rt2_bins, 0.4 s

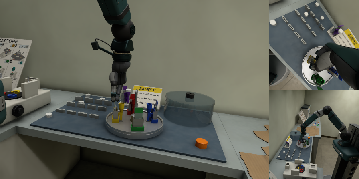R 443 -279 102, -59 12 -80, 78 -16 -60, 0, tips 17 43 118, 20 42 64, 5 42 114. Base. Camera -186 -270 313, 96 -12 -26, -10 -99 7

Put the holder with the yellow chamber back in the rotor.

0 128 128 126 128 128 128 255 128 128 128 128 128 128 128 133 132 128 128 128
